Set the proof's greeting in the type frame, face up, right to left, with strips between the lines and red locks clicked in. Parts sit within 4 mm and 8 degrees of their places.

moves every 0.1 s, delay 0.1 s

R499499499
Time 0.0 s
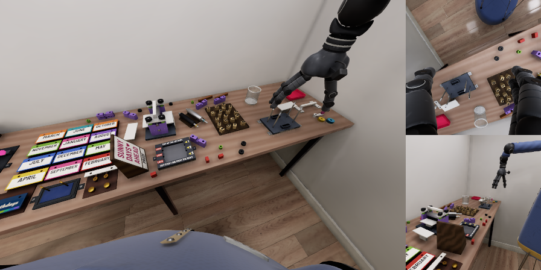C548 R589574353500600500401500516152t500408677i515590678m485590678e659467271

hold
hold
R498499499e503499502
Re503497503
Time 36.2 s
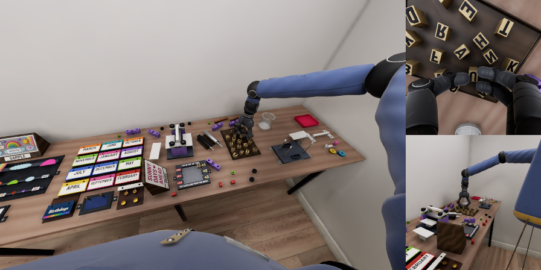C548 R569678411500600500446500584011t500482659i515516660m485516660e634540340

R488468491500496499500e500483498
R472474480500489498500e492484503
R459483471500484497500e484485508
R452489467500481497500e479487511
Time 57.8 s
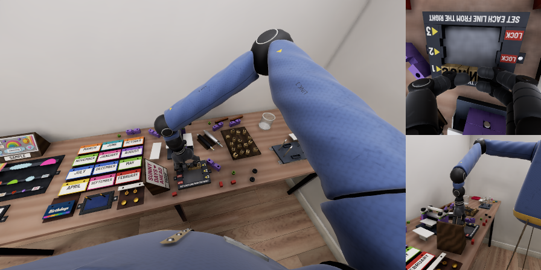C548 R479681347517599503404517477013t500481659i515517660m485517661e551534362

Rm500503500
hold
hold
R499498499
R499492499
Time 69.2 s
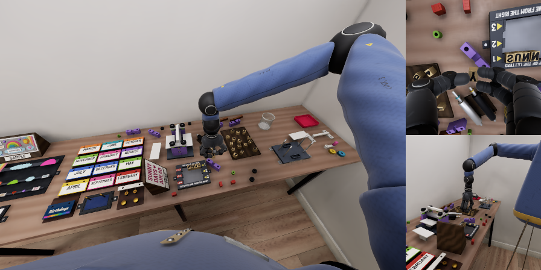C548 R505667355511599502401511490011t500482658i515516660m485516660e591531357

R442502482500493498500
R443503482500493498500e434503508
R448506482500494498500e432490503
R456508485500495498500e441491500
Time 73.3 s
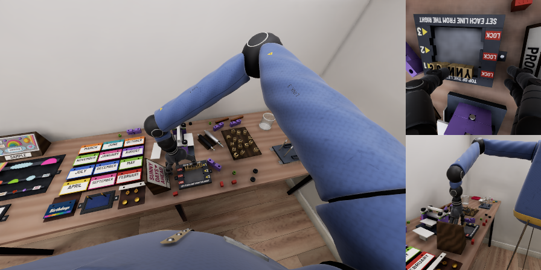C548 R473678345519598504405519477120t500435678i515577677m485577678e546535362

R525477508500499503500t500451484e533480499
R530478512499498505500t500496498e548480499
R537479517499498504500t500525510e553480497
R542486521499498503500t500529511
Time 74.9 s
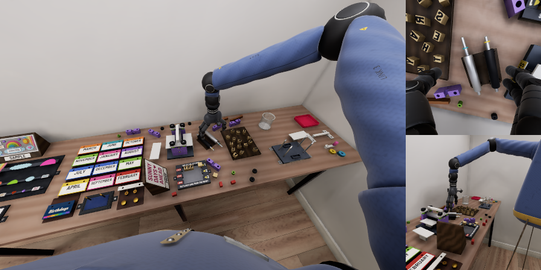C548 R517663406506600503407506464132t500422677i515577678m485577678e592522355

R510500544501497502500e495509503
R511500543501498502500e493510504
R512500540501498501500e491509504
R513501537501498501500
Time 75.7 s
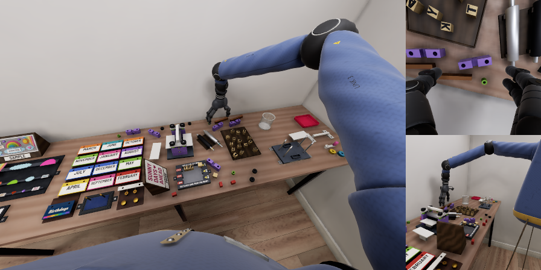C548 R529665442500600502410501457132t500422677i515577678m485577678e586530358

R517504530501499501500e493526505
R515508526501498501500
R512512521
R506516512
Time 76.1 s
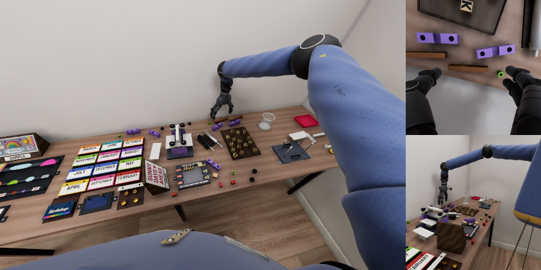C548 R536670454498600502410500456132t500422677i515577678m485577678e583539360

R502516505501500500500
R500511501
R500504499
hold
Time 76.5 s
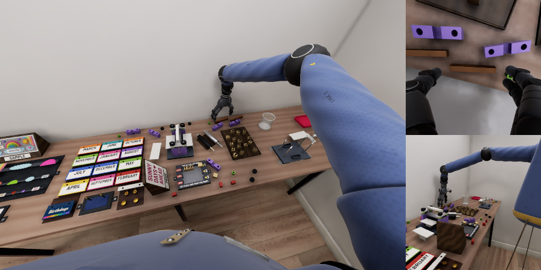C548 R537675456498600503410500456132t500422677i515577678m485577678e582543360

hold
hold
R497494495500498500500t500507500i500490500m500490500
R495488489500495500500t500511500i500486500m500487500
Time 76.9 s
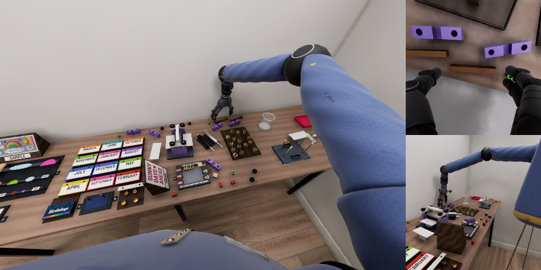C548 R537675455498600503411500454128t500424677i515574678m485574678e582542360

R492481479500491500500t500510500i500487500m500487500
R488477469500487500500t500507500i500487500m500487500
R484479458499482501500t500505500i500487501m500487501e517471492
R480481450499477501500t500505500i500487501m500487501e517471491
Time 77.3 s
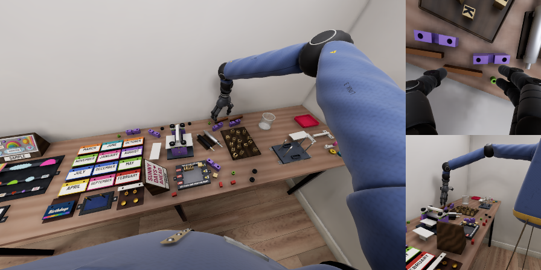C548 R532666442497600503422499438099t500435677i515557678m485557678e591530357

R479486446499475501500t500508500i500488497m500488497e516475491
R477492444499475501500t500509500i500488491m500488492
R478497444499475501500t500510500i500488485m500488486
R477499443499474502500t500510500i500488486m500488486
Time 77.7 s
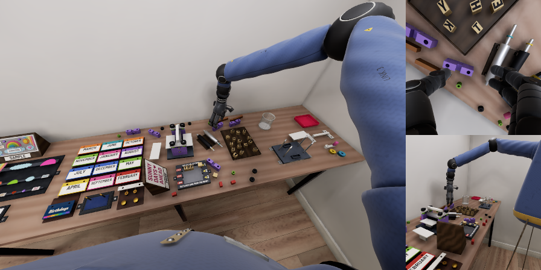C548 R523662418495600502451499413072t500445677i515539669m485540670e598519353

R478499443500474502500t500511494i500489491m500489490e505487495
R478500443500474501500t500512489i500490496m500490495e501487496
R477499443500474501500t500512485m500492499e499489497
R476500443500475502500t500512488i500495500m500495500e498492498
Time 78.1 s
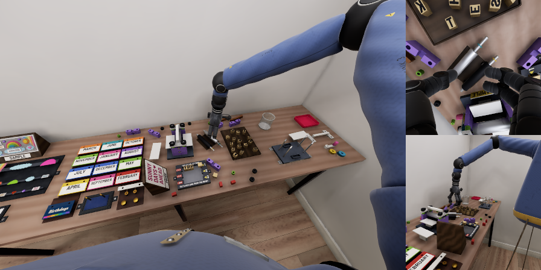C548 R513662389492600501494500400041t500462663i515526660m485526660e600512350

R477502444500475502500t500509493i500498500m500498500e497493499
R478505444500474502500t500507497e495497501
R479512444500475502500t500505499e491504504
R479518448500477502500t500497502e488510507
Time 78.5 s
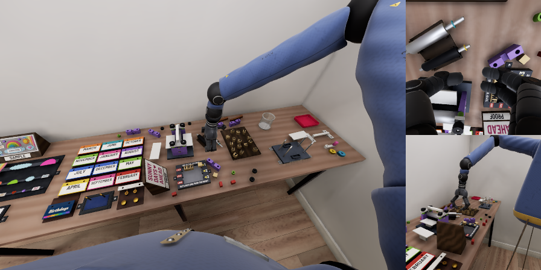C548 R505665368489599499528502404032t500471658i515525660m485525660e596510351

R482523457500481502500t500503500e487517509
R486525467501485501500e496530510
R493521480500491501500e507536507
R497516490500496501500e508528504
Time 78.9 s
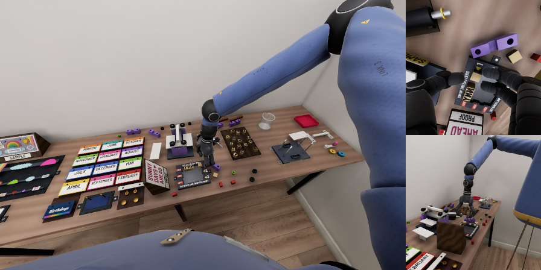C548 R499675353488599497549504413029t500473659i515525660m485525660e594521355

R498507496e504513502
Re501505501
hold
hold
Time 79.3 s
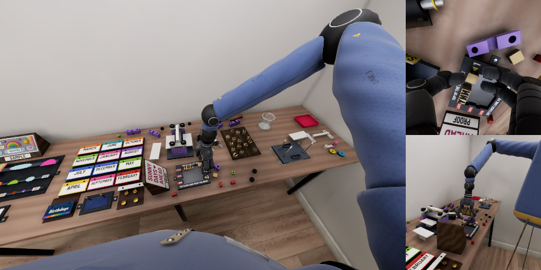C548 R499678352487599498550504414029t500474658i515525660m485525660e594524355

R499504500
R499508500500500499500
R498510500
R498510499
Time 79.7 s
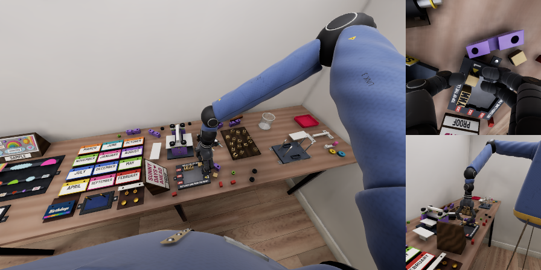C548 R499681352488599497550504414029t500474658i515525660m485525660e592526356

R498509498
R499506499
R499503499
R499500499
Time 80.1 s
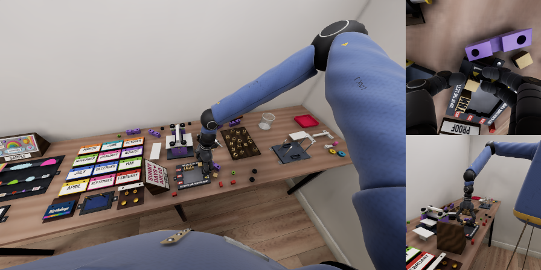C548 R498684352488599497550504414029t500474658i515525660m485525660e592529357

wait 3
Rt500503500i500496501m500496500
Rt500504500m500495500
Rt500504500i500495500m500495500
Rt500504500i500495500m500495500
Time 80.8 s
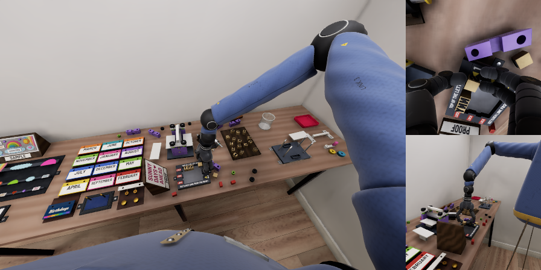C548 R498684352488599497550504414021t500477659i515521660m485521660e592529357

Ri500495500m500495500
Rt500498500i500495501m500500499
Ri500495500
Ri500495500
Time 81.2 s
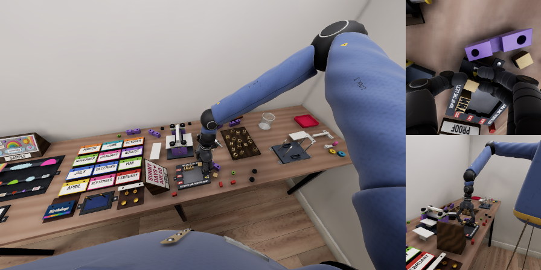C548 R498684352488599497550504414018t500476659i515515660m485520660e592529357

Ri500495500
Ri500495500
Ri500495500
Rt500504499i500500499m500499500
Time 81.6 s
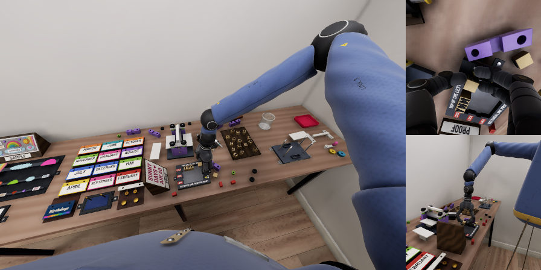C548 R498684352488599497550504414016t500476659i515509660m485520660e592529357

Rt500506499i500499499m500497500
Rt500506498m500497499
R499498499m500496499
R499492499i500498499m500495498
